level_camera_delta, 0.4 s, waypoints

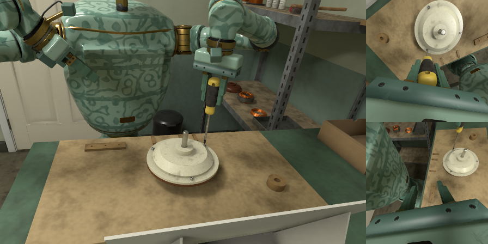R -220 217 611, 58 71 39, 56 0 -83, 50. L 101 254 604, 0 100 0, -89 0 46, 33. Base. Camera 471, 4 48 87, 100 -9 0

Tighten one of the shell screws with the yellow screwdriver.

R500500500 L501500502500394500490
